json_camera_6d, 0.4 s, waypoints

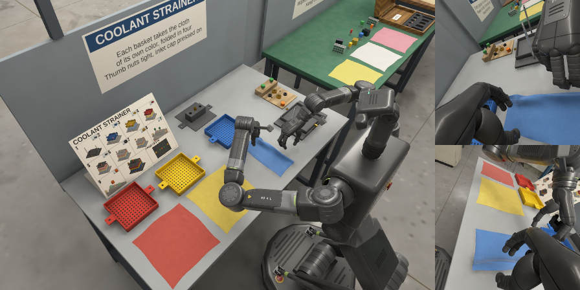R 339 -2 1469, 3 76 65, -94 24 -23, 38, tips 15 21 124, 23 73 125, 6 75 125, -10 40 66, -21 39 59. L 178 -27 1482, 13 67 73, -26 73 -63, 41, tips 15 -19 124, 24 -75 125, 7 -75 125, -10 -40 66, -21 -40 59. Base. Camera 1188, 0 -66 -75
{"right": {"position": [0.339, -0.002, 1.469], "rotation": [0.326, 0.608, -0.723, -0.945, 0.238, -0.226], "gripper": 0.038, "thumb": [0.015, 0.021, 0.124], "index": [0.023, 0.073, 0.125], "middle": [0.006, 0.075, 0.125], "ring": [-0.010, 0.040, 0.066], "little": [-0.021, 0.039, 0.059]}, "left": {"position": [0.178, -0.027, 1.482], "rotation": [0.956, 0.111, -0.273, -0.265, 0.732, -0.628], "gripper": 0.041, "thumb": [0.015, -0.019, 0.124], "index": [0.024, -0.075, 0.125], "middle": [0.007, -0.075, 0.125], "ring": [-0.010, -0.040, 0.066], "little": [-0.021, -0.040, 0.059]}, "base": [0.000, 0.000, 0.000]}

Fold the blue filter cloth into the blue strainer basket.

{"right": {"position": [0.299, -0.011, 1.495], "rotation": [-0.128, 0.567, -0.814, -0.989, -0.134, 0.061], "gripper": 0.040, "thumb": [0.015, 0.019, 0.124], "index": [0.023, 0.074, 0.125], "middle": [0.006, 0.074, 0.126], "ring": [-0.010, 0.040, 0.067], "little": [-0.021, 0.039, 0.060]}, "left": {"position": [0.198, 0.010, 1.471], "rotation": [0.954, -0.295, -0.052, 0.202, 0.762, -0.615], "gripper": 0.041, "thumb": [0.015, -0.019, 0.124], "index": [0.023, -0.075, 0.125], "middle": [0.007, -0.075, 0.125], "ring": [-0.010, -0.040, 0.066], "little": [-0.021, -0.039, 0.059]}, "base": [0.000, 0.000, 0.000]}
